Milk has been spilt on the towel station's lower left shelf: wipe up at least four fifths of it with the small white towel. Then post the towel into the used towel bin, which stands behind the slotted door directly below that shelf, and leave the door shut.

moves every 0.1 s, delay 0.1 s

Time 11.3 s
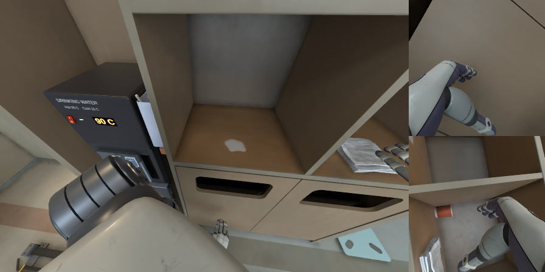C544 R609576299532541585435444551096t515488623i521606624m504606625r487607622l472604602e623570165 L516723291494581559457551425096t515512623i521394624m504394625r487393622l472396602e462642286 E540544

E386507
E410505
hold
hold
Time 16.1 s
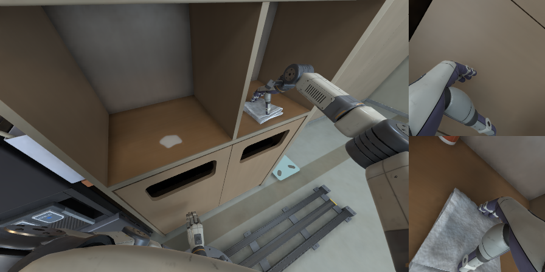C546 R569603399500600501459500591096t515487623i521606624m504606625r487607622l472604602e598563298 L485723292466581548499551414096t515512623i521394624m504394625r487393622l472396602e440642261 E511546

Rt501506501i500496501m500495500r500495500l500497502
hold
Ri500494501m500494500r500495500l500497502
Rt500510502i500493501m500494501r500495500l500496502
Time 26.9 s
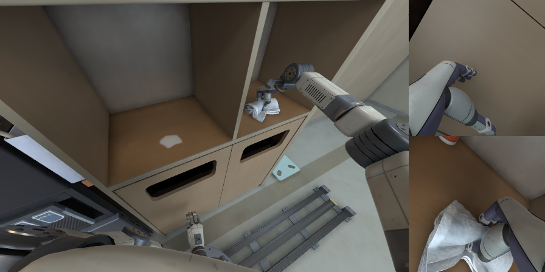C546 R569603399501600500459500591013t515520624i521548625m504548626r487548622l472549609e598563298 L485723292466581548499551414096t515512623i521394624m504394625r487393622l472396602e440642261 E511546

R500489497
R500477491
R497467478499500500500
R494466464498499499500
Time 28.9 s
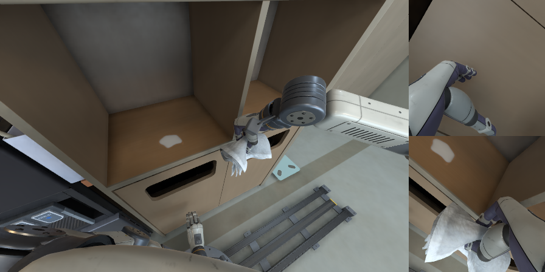C546 R526591322504600493447508584013t516521624i521549625m504548626r487548622l472549609e619555281 L485722292466581548499551414096t515512623i521394624m504394625r487393622l472396602e440642261 E511546

R436501500501497501500e450492541
R436498505
R439496508502498502500
R439495511502498502500
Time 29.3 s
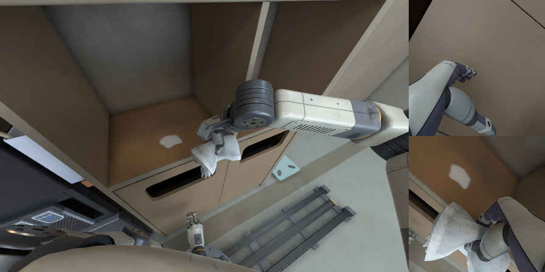C546 R503591322503600494444507583013t516521624i521549625m504548626r487548622l472549609e600553296 L485723292466581548499551414096t515512623i521394624m504394625r487393622l472396602e440642261 E511546

R441496514503499502500
R443499515503499501500
R448507515503499501500e453499514
R455516514502499501500
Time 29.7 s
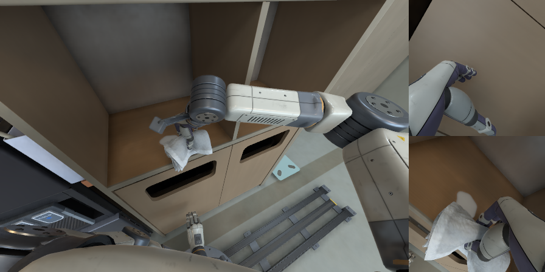C546 R480590327501600498443503582013t517521624i521549625m504549626r487548622l472549609e580551305 L485723292466581548499551414096t515512623i521394624m504394625r487393622l472396602e440642261 E511546

R467524511
R476527509501500501500
R486526507
R492522505501500501500
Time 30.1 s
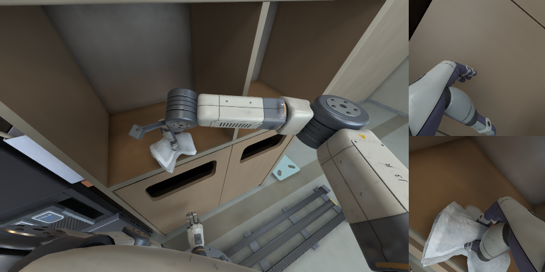C546 R468599331501600499442501582013t517521624i521549625m504549626r487548622l472549609e567555308 L485723292466581548499551414096t515512623i521394624m504394625r487393622l472396602e440642261 E511546

R497514502
hold
hold
hold
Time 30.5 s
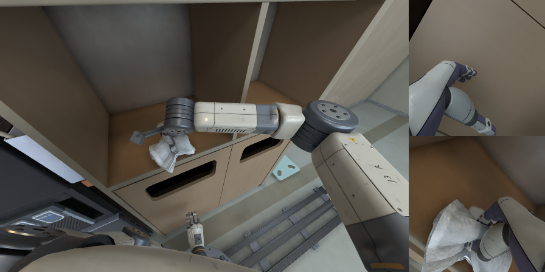C546 R466603333500600500442500582013t517521624i521550625m504549626r487548622l472549609e564558309 L484723292466581548499551414096t515512623i521394624m504394625r487393622l472396602e440642261 E511546

hold
hold
hold
hold
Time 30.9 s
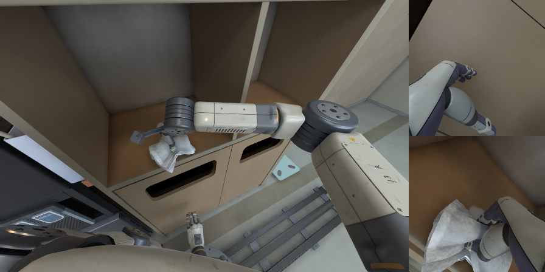C546 R466603333500600500442500582013t517521624i521550625m504549626r487548622l472549609e564558309 L484723292466581548499551414096t515512623i521394624m504394625r487393622l472396602e440642261 E511546

hold
hold
hold
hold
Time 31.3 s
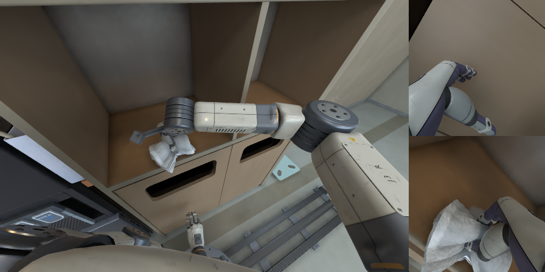C546 R466603333500600500442500582013t517521624i521550625m504549626r487548622l472549609e564558309 L485723292466581548499551414096t515512623i521394624m504394625r487393622l472396602e440642261 E511546

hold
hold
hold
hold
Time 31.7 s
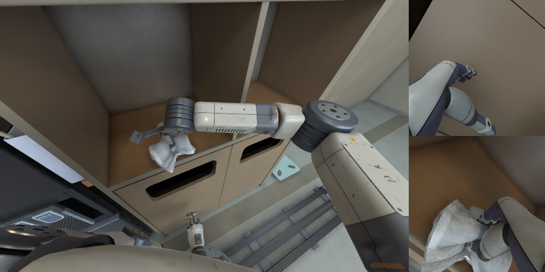C546 R466603333500600500442500582013t517521624i521550625m504549626r487548622l472549609e564558309 L484723292466581548499551414096t515512623i521394624m504394625r487393622l472396602e440642261 E511546

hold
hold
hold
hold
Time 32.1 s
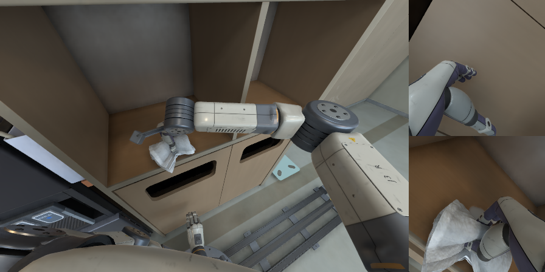C546 R466603333500600500442500582013t517521624i521550625m504549626r487548622l472549609e564558309 L484723292466581548499551414096t515512623i521394624m504394625r487393622l472396602e440642261 E511546

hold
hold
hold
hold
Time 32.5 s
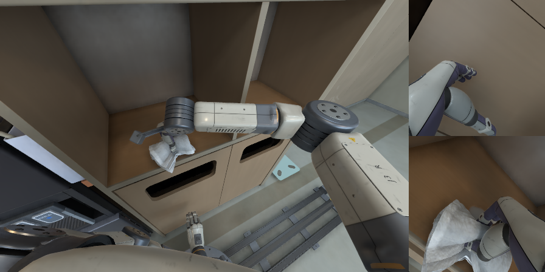C546 R466603333500600500442500582013t517521624i521550625m504549626r487548622l472549609e564558309 L484723292466581548499551414096t515512623i521394624m504394625r487393622l472396602e440642261 E511546

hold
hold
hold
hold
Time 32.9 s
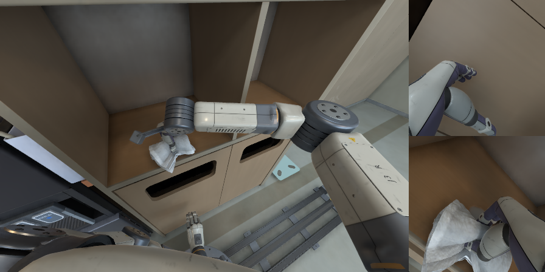C546 R466603333500600500442500582013t517521624i521550625m504549626r487548622l472549609e564558309 L484723292466581548499551414096t515512623i521394624m504394625r487393622l472396602e440642261 E511546

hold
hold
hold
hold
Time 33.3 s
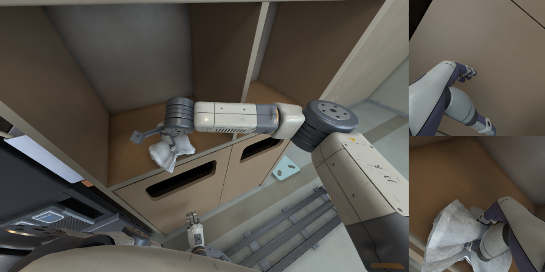C546 R466603333500600500442500582013t517521624i521550625m504549626r487548622l472549609e564558309 L484723292466581548499551414096t515512623i521394624m504394625r487393622l472396602e440642261 E511546

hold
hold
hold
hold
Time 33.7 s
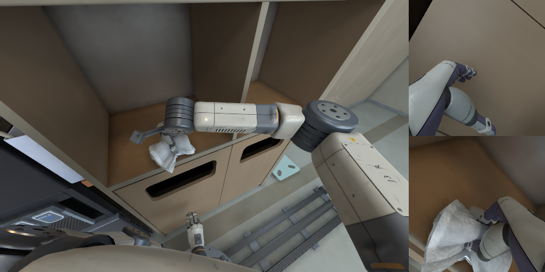C546 R466603333500600500442500582013t517521624i521550625m504549626r487548622l472549609e564558309 L484723292466581548499551414096t515512623i521394624m504394625r487393622l472396602e440642261 E511546

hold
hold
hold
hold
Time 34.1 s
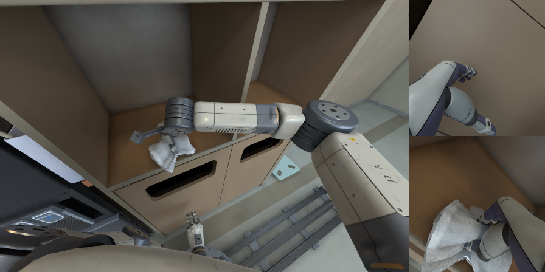C546 R466603333500600500442500582013t517521624i521550625m504549626r487548622l472549609e564558309 L484723292466581548499551414096t515512623i521394624m504394625r487393622l472396602e440642261 E511546

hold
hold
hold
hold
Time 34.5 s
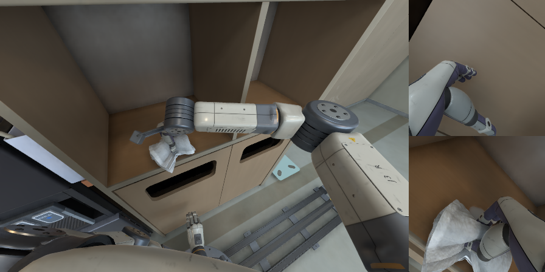C546 R466603333500600500442500582013t517521624i521550625m504549626r487548622l472549609e564558309 L484723292466581548499551414096t515512623i521394624m504394625r487393622l472396602e440642261 E511546

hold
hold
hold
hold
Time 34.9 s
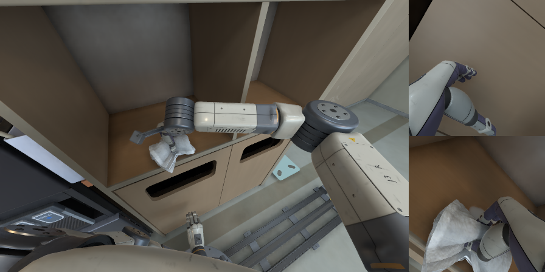C546 R466603333500600500442500582013t517521624i521550625m504549626r487548622l472549609e564558309 L484723292466581548499551414096t515512623i521394624m504394625r487393622l472396602e440642261 E511546

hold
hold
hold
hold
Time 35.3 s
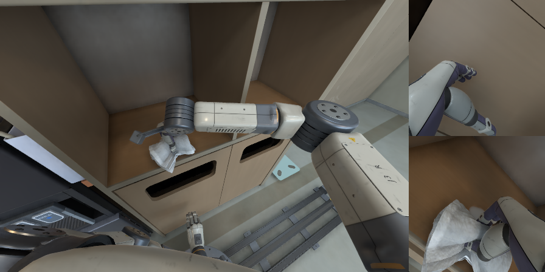C546 R466603333500600500442500582013t517521624i521550625m504549626r487548622l472549609e564558309 L484723292466581548499551414096t515512623i521394624m504394625r487393622l472396602e440642261 E511546

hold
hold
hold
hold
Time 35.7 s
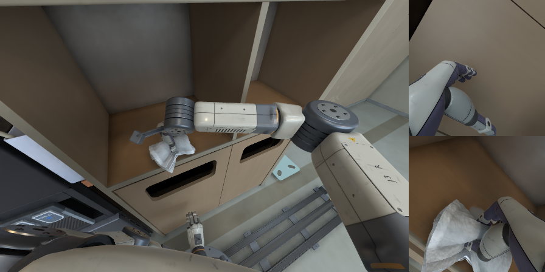C546 R466603333500600500442500582013t517521624i521550625m504549626r487548622l472549609e564558309 L484723292466581548499551414096t515512623i521394624m504394625r487393622l472396602e440642261 E511546

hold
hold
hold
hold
